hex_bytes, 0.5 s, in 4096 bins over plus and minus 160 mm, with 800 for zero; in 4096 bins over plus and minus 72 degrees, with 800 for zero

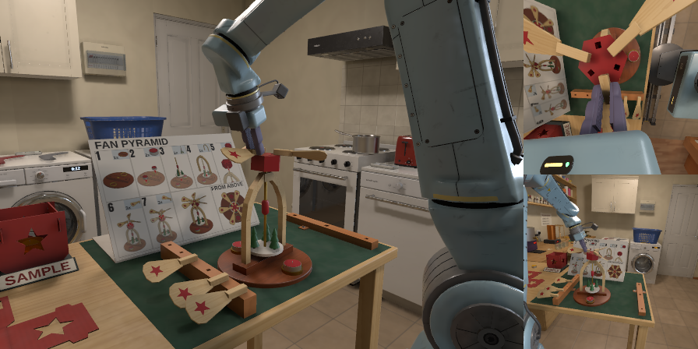R -8 81 688, 24 92 32, 80 0 -60, 11. Camera 1208, 0 19 98, 100 -1 0

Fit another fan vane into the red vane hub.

7E27FC810800800800E77
